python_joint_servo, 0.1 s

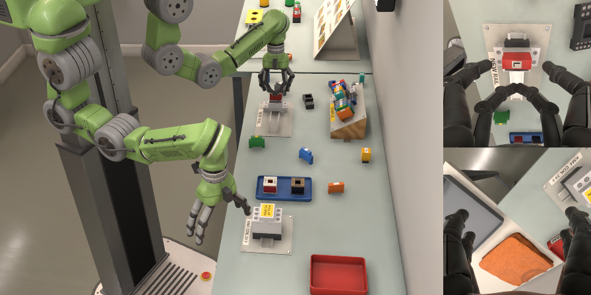R joints 1 -19 87 48 114 155 43, 486 -206 193, 0 0 -100, 35 94 0, 126, tips 18 -74 147, 18 74 147, -18 74 147, -18 -74 147. L joints 66 -15 55 71 72 -155 -154, 254 526 93, 5 -11 -99, 92 40 0, 67, tips 18 42 147, 18 -42 147, -18 -4 146, -18 5 146. Torso joints 799. Base. Camera 1037 -947 1142, -46 64 -62, 84 53 -7
right.servo_j([0.022, -0.338, 1.517, 0.836, 1.990, 2.703, 0.750])
right.gripper.move(0.126)
right.move_thumb(0.018, -0.074, 0.147)
right.move_index(0.018, 0.074, 0.147)
right.move_middle(-0.018, 0.074, 0.147)
right.move_ring(-0.018, -0.074, 0.147)
left.servo_j([1.145, -0.265, 0.964, 1.238, 1.252, -2.705, -2.686])
left.gripper.move(0.067)
left.move_thumb(0.018, 0.042, 0.147)
left.move_index(0.018, -0.042, 0.147)
left.move_middle(-0.018, -0.004, 0.146)
left.move_ring(-0.018, 0.005, 0.146)
torso.move(0.799)
base.move(0.000, 0.000, 0.000)

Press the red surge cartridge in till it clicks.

left.servo_j([1.147, -0.235, 0.910, 1.296, 1.169, -2.677, -2.727])
left.move_thumb(0.018, 0.041, 0.147)
left.move_middle(-0.018, 0.036, 0.115)
left.move_ring(-0.018, -0.036, 0.114)
